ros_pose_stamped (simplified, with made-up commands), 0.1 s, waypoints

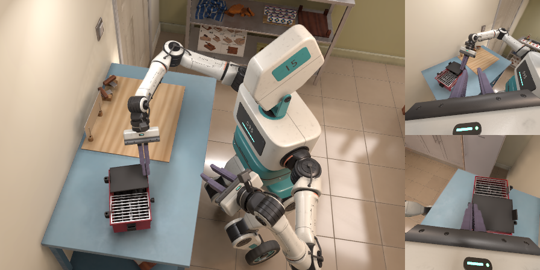R 542 -44 169, 11 61 -78, 97 -24 -5, 3. L 409 189 444, 20 -85 -49, -91 -35 23, 30. Base. Camera 742 697 1434, -30 -52 -80, -91 40 8
right_pose: {position: {x: 0.5419, y: -0.0440, z: 0.1693}, orientation: {x: -0.749, y: -0.575, z: -0.245, w: 0.220}}
right_gripper: {position: 0.0029}
left_pose: {position: {x: 0.4091, y: 0.1887, z: 0.4436}, orientation: {x: 0.743, y: -0.440, z: 0.350, w: 0.362}}
left_gripper: {position: 0.0297}
base: {forward: 0.0000, left: 0.0000, turn_left: 0.000}

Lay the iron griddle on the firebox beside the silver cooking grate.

right_pose: {position: {x: 0.5419, y: -0.0459, z: 0.1515}, orientation: {x: -0.744, y: -0.580, z: -0.253, w: 0.214}}
right_gripper: {position: 0.0000}
left_pose: {position: {x: 0.4088, y: 0.1888, z: 0.4437}, orientation: {x: 0.743, y: -0.440, z: 0.350, w: 0.362}}
